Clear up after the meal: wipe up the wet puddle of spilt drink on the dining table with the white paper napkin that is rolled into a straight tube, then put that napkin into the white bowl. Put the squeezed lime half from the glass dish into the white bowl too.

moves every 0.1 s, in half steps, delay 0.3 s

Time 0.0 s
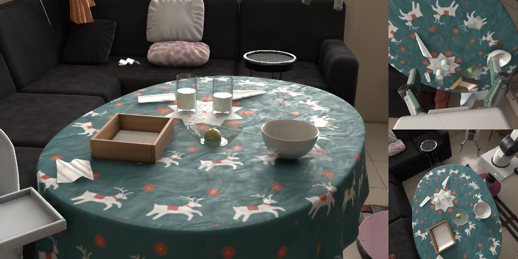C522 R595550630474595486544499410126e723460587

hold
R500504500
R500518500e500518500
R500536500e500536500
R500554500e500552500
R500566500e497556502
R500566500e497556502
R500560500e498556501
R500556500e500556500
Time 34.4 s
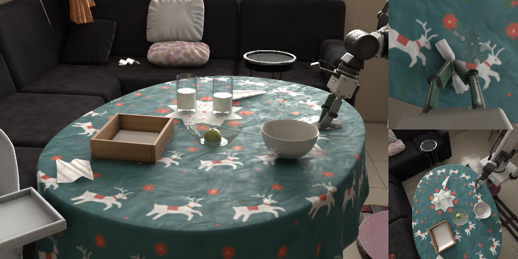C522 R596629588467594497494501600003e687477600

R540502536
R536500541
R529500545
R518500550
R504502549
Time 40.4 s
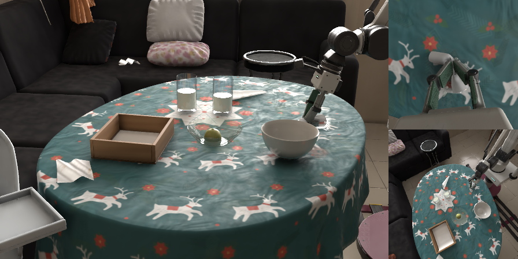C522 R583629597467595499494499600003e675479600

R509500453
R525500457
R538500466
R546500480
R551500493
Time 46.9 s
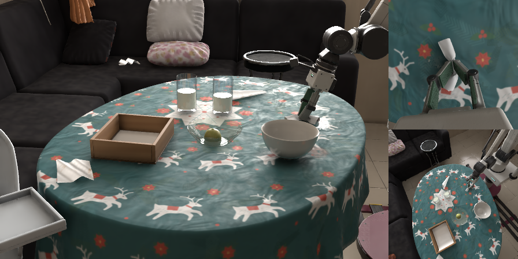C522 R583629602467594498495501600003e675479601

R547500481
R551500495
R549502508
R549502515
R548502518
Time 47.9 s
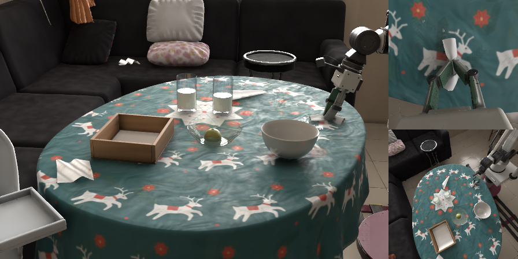C522 R603629602467594498495501600003e694477601

R500502465
R478502464
R465502469
R472502480
hold
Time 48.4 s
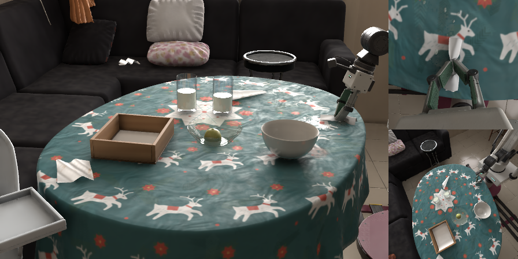C522 R609629598467594498495500600003e698477601

hold
R497502499
hold
hold
R481502500500498500500
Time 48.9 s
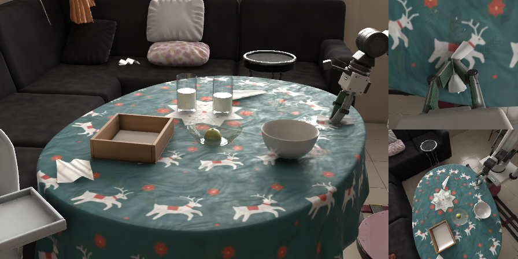C522 R605629595467594498495500600003e694477601

R466502502
R453502507
R450502514
R450504521
R451502527
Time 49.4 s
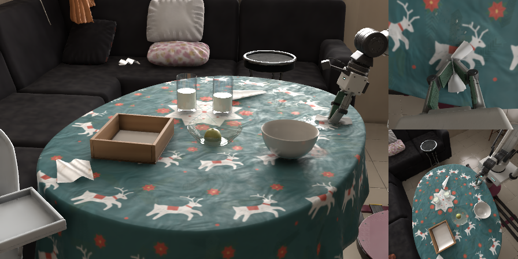C522 R602629595467594498494500600003e691477600

R455502529
R456502531
R455502529
R453502526
R452502513
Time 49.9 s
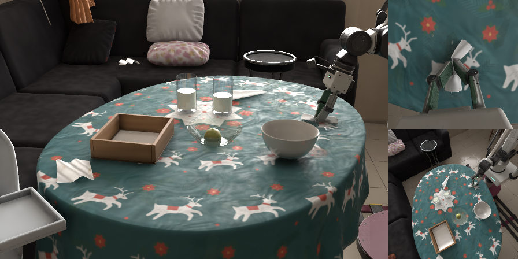C522 R592629599467594497494501600003e682478601

R452502498
R454502481
R458502469
R465502460
R472502456500500500500
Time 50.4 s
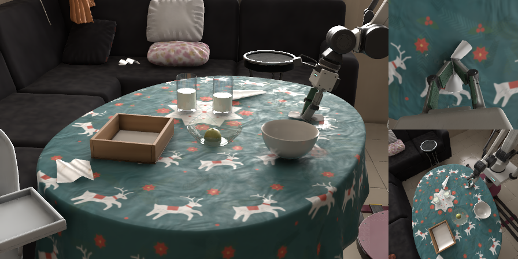C522 R583629602467594498494500600003e675479601

R480502451
R489502451
R503502450
R516502453
R529502459
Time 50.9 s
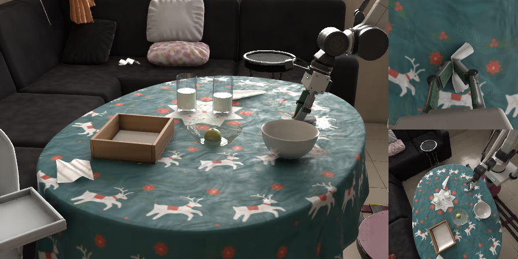C522 R576629594467594498494499600003e671480599

R539502468
R546502475
R549502480
R552502485
R554502489
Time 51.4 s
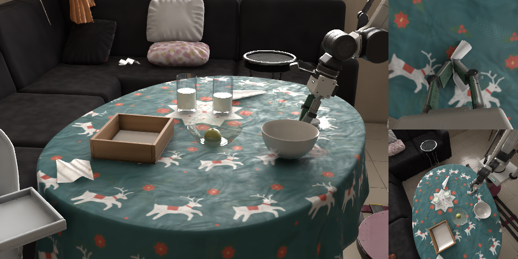C522 R580629586467594498494499600003e673479598

R555502495
R555502502
R549502515
R542502528
R531502540
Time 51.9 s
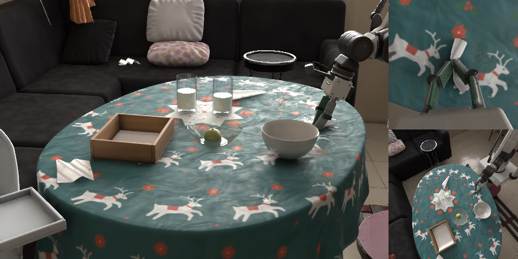C522 R591629583467594498494500600003e682478598

R521502548
R507502551
R497502553
R485502549
R472502540
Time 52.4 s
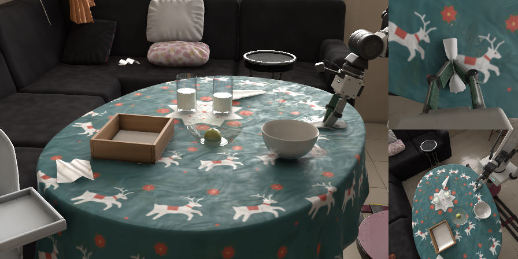C522 R598629588467594498494500600003e687477600

R461502521
R456502501
R457502479
R463502466
R478502455
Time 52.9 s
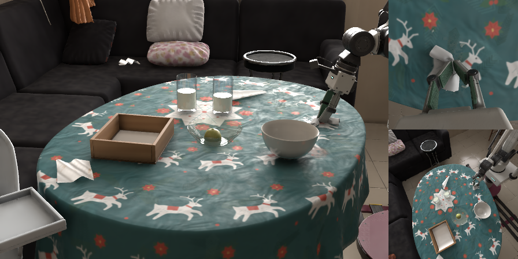C522 R594629597467595498494500600003e683478600

R490504452
R507502449
R516502453
R525502452
R526502454
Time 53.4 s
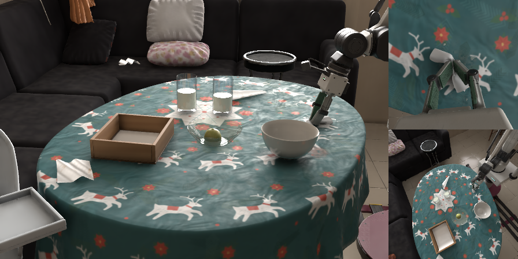C522 R589629590467595499494499600003e679478599

R525502452
R522502452
R521502453
R518502456
R512502470
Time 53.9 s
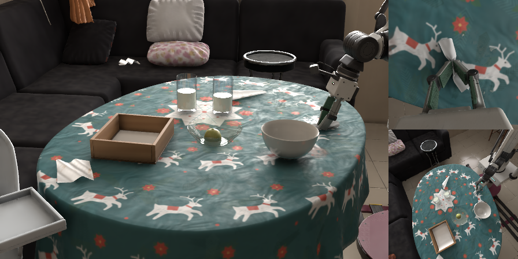C522 R593629581467594499494499600003e682478598

hold
hold
hold
hold
hold
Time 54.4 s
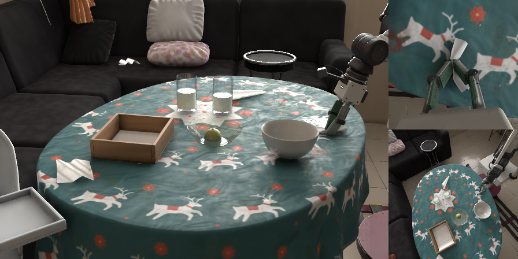C522 R596629573467594498494500600003e683478597

R501502513
R503502528
R505502544
R506502550
R508502553
